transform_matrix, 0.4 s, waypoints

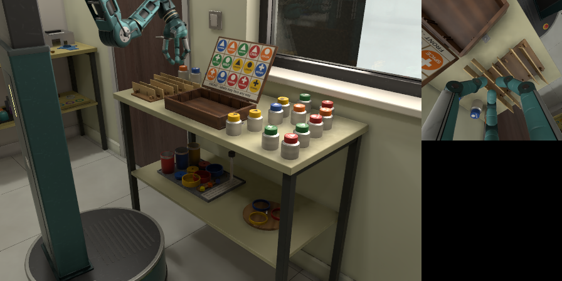R 451 83 140, 0 0 -100, -44 90 0, 20, tips 0 -19 152, 15 9 153, -16 9 153. Base. Camera -319 -1275 498, 51 75 -42, 82 -57 -1
matrix: -0.900 -0.435 0.002 0.451 -0.435 0.900 -0.003 0.083 0.000 -0.003 -1.000 0.140; gripper: 0.020; thumb: 0.000 -0.019 0.152; index: 0.015 0.009 0.153; middle: -0.016 0.009 0.153
base: 0.000 0.000 0.000

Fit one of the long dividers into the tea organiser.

matrix: -0.900 -0.435 0.003 0.451 -0.435 0.900 -0.003 0.083 -0.001 -0.003 -1.000 0.109
